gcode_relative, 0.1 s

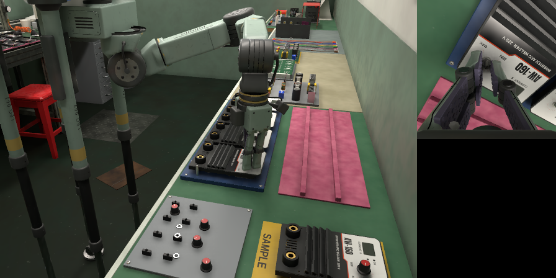R 642 -221 853, 0 0 -100, -55 83 0, 10. Base. Camera 735 -927 1264, -24 86 -45, 96 26 0

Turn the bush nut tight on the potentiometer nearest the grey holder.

G91 G1 X0.4 Y-1.1 Z0.2 A-0.2 B0.0 C-12.4 S9.3
